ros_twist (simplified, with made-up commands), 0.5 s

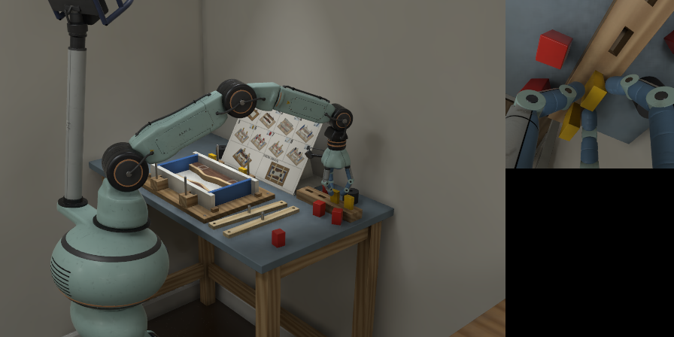R 603 -237 77, 0 0 -100, 100 0 0, 29, tips 0 -15 147, 24 14 146, -22 12 147. Base. Camera -866 -1520 931, 61 70 -37, 75 -66 0

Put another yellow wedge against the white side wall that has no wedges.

twist: {linear: {x: 0.000, y: 0.000, z: 0.000}, angular: {x: 0.00, y: 0.00, z: 0.00}}
gripper: {position: 0.018}
thumb: {thumb_x: 0.000, thumb_y: 0.015, thumb_z: -0.003}
index: {index_x: -0.009, index_y: -0.005, index_z: -0.002}
middle: {middle_x: 0.011, middle_y: -0.007, middle_z: -0.003}
cmd_vel: {linear: {x: 0.000, y: 0.000}, angular: {z: 0.000}}
